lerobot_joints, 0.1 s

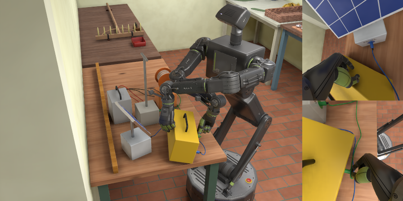R joints 73 -12 -95 84 59 -102 -117, 409 117 871, 71 16 -69, -50 -58 -64, 0, tips 9 46 122, 15 59 127, 6 45 63, -10 43 56, -22 42 51. L joints 99 8 -109 66 91 -84 76, 543 45 950, -45 0 -90, -83 -38 41, 11, tips 22 -30 123, 15 -68 125, 6 -44 75, -10 -40 66, -21 -39 59. Torso joints 425. Base. Camera 1345 998 1891, -50 -69 -53, -80 60 -3
{"right_j1.pos": 72.7, "right_j2.pos": -12.1, "right_j3.pos": -95.2, "right_j4.pos": 84.1, "right_j5.pos": 59.4, "right_j6.pos": -102.0, "right_j7.pos": -116.8, "right_grip.pos": 0, "right_thumb_x.pos": 8.9, "right_thumb_y.pos": 45.9, "right_thumb_z.pos": 122.3, "right_index_x.pos": 15.3, "right_index_y.pos": 59.4, "right_index_z.pos": 127.3, "right_middle_x.pos": 6.4, "right_middle_y.pos": 44.9, "right_middle_z.pos": 63.1, "right_ring_x.pos": -9.8, "right_ring_y.pos": 42.7, "right_ring_z.pos": 55.6, "right_little_x.pos": -21.9, "right_little_y.pos": 41.9, "right_little_z.pos": 50.7, "left_j1.pos": 99.1, "left_j2.pos": 8.1, "left_j3.pos": -108.7, "left_j4.pos": 66.2, "left_j5.pos": 91.2, "left_j6.pos": -84.1, "left_j7.pos": 76.3, "left_grip.pos": 12, "left_thumb_x.pos": 22.1, "left_thumb_y.pos": -29.8, "left_thumb_z.pos": 123.0, "left_index_x.pos": 14.8, "left_index_y.pos": -68.1, "left_index_z.pos": 125.1, "left_middle_x.pos": 6.2, "left_middle_y.pos": -43.8, "left_middle_z.pos": 74.6, "left_ring_x.pos": -10.0, "left_ring_y.pos": -40.1, "left_ring_z.pos": 66.0, "left_little_x.pos": -21.4, "left_little_y.pos": -38.7, "left_little_z.pos": 58.9, "t1.pos": 425.1, "forward.pos": 0.0, "left.pos": 0.0, "turn_left.pos": 0.0}

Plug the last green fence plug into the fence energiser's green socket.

{"right_j1.pos": 73.4, "right_j2.pos": -11.0, "right_j3.pos": -95.5, "right_j4.pos": 83.9, "right_j5.pos": 58.7, "right_j6.pos": -102.3, "right_j7.pos": -117.6, "right_grip.pos": 0, "right_thumb_x.pos": 21.2, "right_thumb_y.pos": 82.8, "right_thumb_z.pos": 98.9, "right_index_x.pos": 26.4, "right_index_y.pos": 9.5, "right_index_z.pos": 96.1, "right_middle_x.pos": 6.4, "right_middle_y.pos": 44.3, "right_middle_z.pos": 63.3, "right_ring_x.pos": -10.1, "right_ring_y.pos": 42.1, "right_ring_z.pos": 56.1, "right_little_x.pos": -21.3, "right_little_y.pos": 41.2, "right_little_z.pos": 51.2, "left_j1.pos": 98.5, "left_j2.pos": 10.0, "left_j3.pos": -109.5, "left_j4.pos": 69.9, "left_j5.pos": 90.9, "left_j6.pos": -83.9, "left_j7.pos": 76.3, "left_grip.pos": 44, "left_thumb_x.pos": -13.6, "left_thumb_y.pos": 1.5, "left_thumb_z.pos": 117.8, "left_index_x.pos": 14.6, "left_index_y.pos": -68.4, "left_index_z.pos": 125.0, "left_middle_x.pos": 6.1, "left_middle_y.pos": -43.0, "left_middle_z.pos": 74.5, "left_ring_x.pos": -10.0, "left_ring_y.pos": -40.2, "left_ring_z.pos": 66.8, "left_little_x.pos": -20.6, "left_little_y.pos": -39.3, "left_little_z.pos": 59.2, "t1.pos": 424.9, "forward.pos": -0.1, "left.pos": -0.1, "turn_left.pos": 0.0}
